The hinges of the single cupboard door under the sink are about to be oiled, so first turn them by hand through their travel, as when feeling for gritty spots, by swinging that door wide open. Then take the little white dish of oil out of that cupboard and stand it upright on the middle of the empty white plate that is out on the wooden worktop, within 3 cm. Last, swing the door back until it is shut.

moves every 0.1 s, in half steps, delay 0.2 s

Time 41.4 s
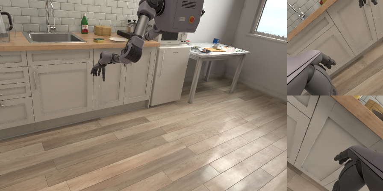C525 R464656751500600500444500583096t515488623i526605624m505606625r484606622l460602603e540557710 L432653635500600500556500417096t515512623i526395624m505394625r484394622l460398603e491578553

hold
R504502505t500503501i500497501m500496500r500496500l501497501 L502500501
R510506511504502500500t500507501i499493501m500493500r501493500l501495503 L504502500501500498500
R524514523511502497500t500510501i499490501m500490500r501491500l501493503 L512504503
R536520537516504496500t500511500i499490500m500490500r501490500l501495503 L518504501502500497500
R549526550520506493500t500510500i499491500m500489500r501490500l501495502 L524506503503500495500
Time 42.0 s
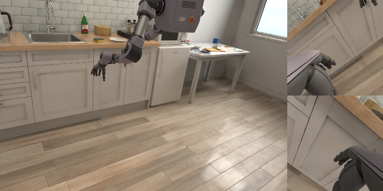C525 R467658754501600504444497583088t515495624i525597626m505599625r485599622l461597606e541558710 L433653635501600501556500417096t515512623i526395624m505394625r484394622l460398603e492578553

R559526558525506494500t500502500i500501500m500499500r501494500l501495502e524534491 L527506505504500493500
R566526557528506491500t500511500i500495500m500496500r500495500l501493502e535552479 L529506506502500492500
R575522565534504490500t500503500i500499500m500498500r500499500e550572462 L529504506502500492500
R591520563536504486500t500502500i500497500m500495500r500498500e550562467 L530504504504500493500
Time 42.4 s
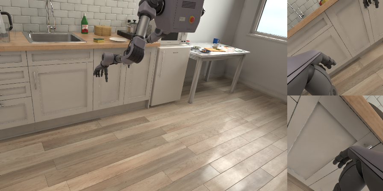C525 R479663767506598521448485584072t515504625i525592626m505592625r485589622l463590609e547566707 L439655636505600503556499417096t515512623i526395624m505394625r484394622l460398603e496579553

R594512560539502486500t500502500m500499500e545550471 L532506505504500493500
R593504559540500484500t500514499i500494500m500497500e541542473 L528504507503500495500
R591498551538498483500t500499500i500500499m500499500e542542469 L526504506503500495500
R589490543538496483500t500496500i500501500e542538469 L526504504503500495500
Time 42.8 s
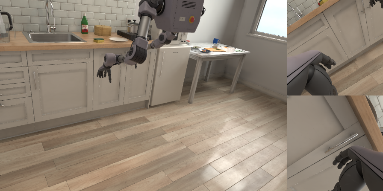C525 R499666781517587546446468578061t515512624i524587626m505588625r486587622l464587609e557578701 L446656637510599505556499417096t515512623i526395624m505394625r484394622l460398603e500580553

R585484534539494481500t500492500i500501500 L526502504503500495500
R581478529537492480500 L525502505503500495500
R576474521535490479500 L523504504503500495500
R574472513535488479500 L526504504504500493500
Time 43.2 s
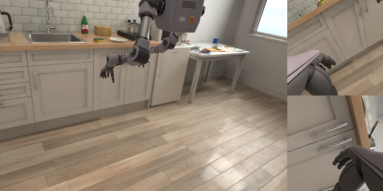C525 R518662790524568569438457565065t515507624i524587626m505587625r486587622l464587609e566586694 L451656638514599507556498417096t515512623i526395624m505394625r484394622l460398603e504580554

R562470504533486480500 L526502504503500495500
R555466497531486479500 L523500504503500495500
R549464492532484477500 L523502504503500495500
R542466483530482476500 L523502504503500495500
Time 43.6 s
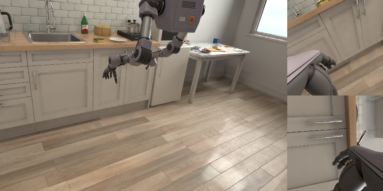C525 R532654792525546585425454547065t515507624i524587626m505587625r486587622l464587609e575592685 L457657639518598510556498417096t515512623i526395624m505394625r484394622l460398603e508581554

R533470475528480477500 L523502504503500495500
R525472469525478477500 L523502504503500495500
R521476461522476474500 L524502503503500495500
R516482454521474473500 L524500503501500494500
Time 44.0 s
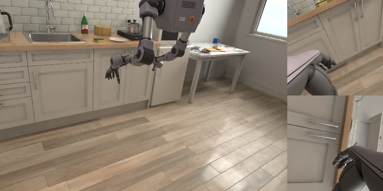C525 R539646787517523596412461525065t515507624i524587626m505587625r486587622l464587609e584596676 L462657640522597512556498417096t515512623i526395624m505394625r484394622l460398603e511581554

R507492444518474473500 L522500502500498496500
R502500438516472472500 L521500503502498497500
R499510430512472472500 L521502503503500495500
R499516430509472473500 L521502503503500495500
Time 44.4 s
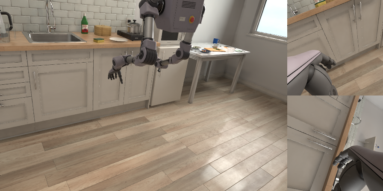C525 R541643776501508600402478503065t515507624i524587626m505587625r486587622l464587609e593597667 L467657641525596513557497418096t515512623i526395624m505394625r484394622l460398603e516581555

R497516438507474476500 L517500503502500497500
R497514450504480481500 L514500504502500497500
R497512466503486488500 L508500502
R497508477502492492500 L504500500
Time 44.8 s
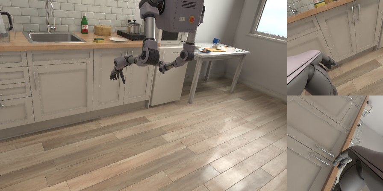C525 R540647762484505599401496484065t515507624i524587626m505587625r486587622l464587609e599597659 L472657642528595515557496418096t515512623i526395624m505394625r484394622l460398603e518581555

hold
hold
R500500500
hold
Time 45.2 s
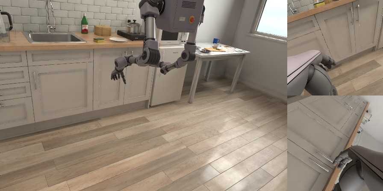C525 R539648759481505598402500481065t515507624i524587626m505587625r486587622l464587609e600597658 L472657642528595515557496418096t515512623i526395624m505394625r484394622l460398603e519581555

B501501501
B504506506
B509516515
B515527525
B520537534
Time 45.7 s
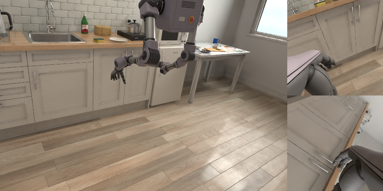C525 R534648759479505598402500479065t515507624i524587626m505587625r486587622l464587609e596597658 L470658640528595516558496419096t515512623i526395624m505394625r484394622l460398603e517581554

B525545542
B527550547
B530555552
L497498498 B531557553
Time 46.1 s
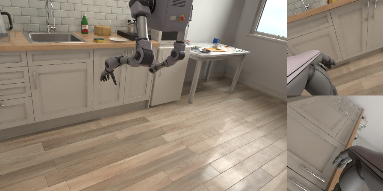C525 R497648752467505594406500467065t515507624i524587626m505587625r486587622l464587609e571597660 L447658626526595519568496426096t515512623i526395624m505394625r484394622l460398603e505581547

B530556552
B529554550
B526549546
B524544541
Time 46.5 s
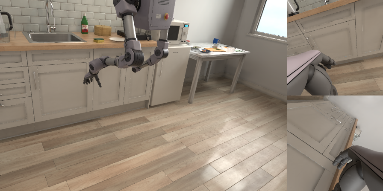C525 R450648736453505588412500453065t515507624i524587626m505587625r486587622l464587609e539597657 L420657604522595523578497438096t515512623i526395624m505394625r484394622l460398603e491581536

B520535534
B514525524
B508515515
B504506506
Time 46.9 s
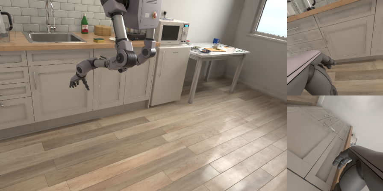C525 R421648722444505583417500444065t515507624i524587626m505587625r486587622l464587609e518597653 L405657588520595525584497447096t515512623i526395624m505394625r484394622l460398603e483581527

B506505506
B515510514
B525518525
B533526534
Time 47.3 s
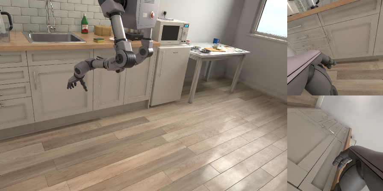C525 R415648720441505581419500441065t515507624i524587626m505587625r486587622l464587609e512597653 L404658585520595526586496449096t515512623i526395624m505394625r484394622l460398603e481581526

B541532541
B546536547
B549539551
B551541553
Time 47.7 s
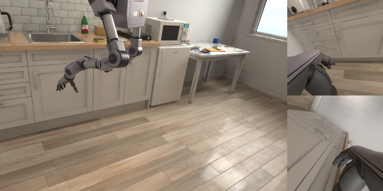C525 R381648707432505573427500432065t515507624i524587626m505587625r486587622l464587609e485597652 L385657572516595528591496460096t515512623i526395624m505394625r484394622l460398603e470581523

B551540552
B549538550
B545536547
B540532542
